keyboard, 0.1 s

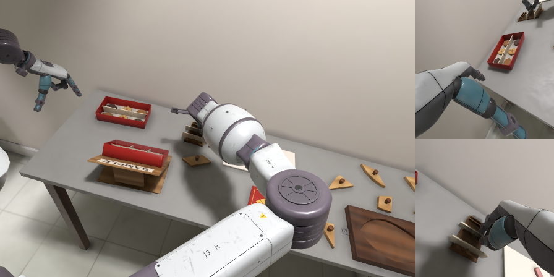R 96 757 766, 10 99 4, 26 -6 96, 1, tips 21 46 153, 34 67 155, 10 67 155. L -488 722 830, -5 100 -5, -70 -7 -71, 105, tips 70 38 134, 34 -130 154, 8 -44 91. Base. Camera 802, 11 72 68, 99 -14 0

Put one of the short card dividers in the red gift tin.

R> r8 x1 thumb 1 3 -2 index 0 -2 -1 middle -1 -2 -1 L> x1
